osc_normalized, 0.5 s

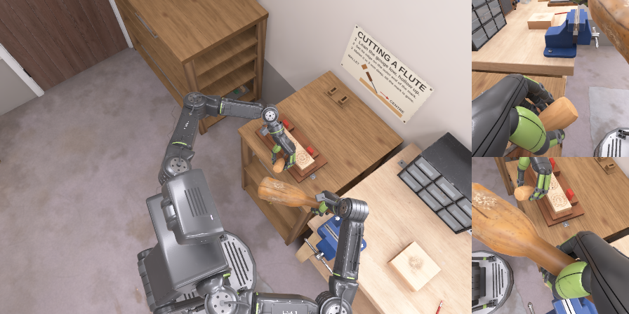R 458 -51 1078, -46 -8 -88, 50 80 -33, 0, tips 17 49 120, 22 54 124, 6 43 120, -11 43 119, -28 49 109. L 448 200 976, -38 -36 -85, -66 75 -3, 32, tips 15 -22 124, 22 -70 125, 4 -69 125, -13 -64 122, -27 -66 109. Base. Camera 95 -264 2278, 14 39 -91, 93 -38 -2

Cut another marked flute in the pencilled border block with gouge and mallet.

[0.009, 0.011, -0.006, 0.000, 0.000, 0.000, 1.00, 0.000, 0.000, 0.000, 0.000, 0.000, 0.000, 0.000, 0.000, 0.000, 0.000, 0.000, 0.000, 0.000, 0.000, 0.000, 0.000, 0.000, 0.000, 0.000, 0.000, 0.000, 0.65, 0.000, 0.000, 0.000, 0.000, 0.000, 0.000, 0.000, 0.000, 0.000, 0.000, 0.000, 0.000, 0.000, 0.000, 0.000, 0.000, 0.000, 0.000]
